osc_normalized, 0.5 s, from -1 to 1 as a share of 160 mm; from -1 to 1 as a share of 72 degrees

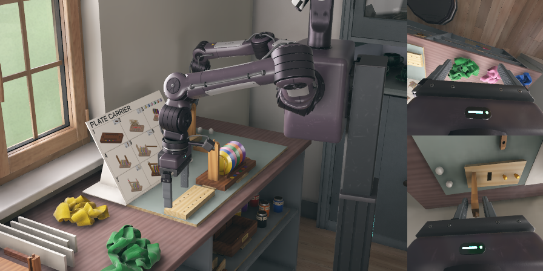R 653 -508 158, 24 -7 -97, 26 97 0, 34. L 332 506 286, 0 0 -100, 0 100 0, 110. Base. Camera -159 1765 973, 29 -88 -36, -95 -32 0

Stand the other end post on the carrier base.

[0.000, 0.000, 0.000, 0.000, 0.000, 0.000, 0.87, 0.000, 0.000, 0.000, 0.000, 0.000, 0.000, -1.00, 0.000, 0.000, 0.000]
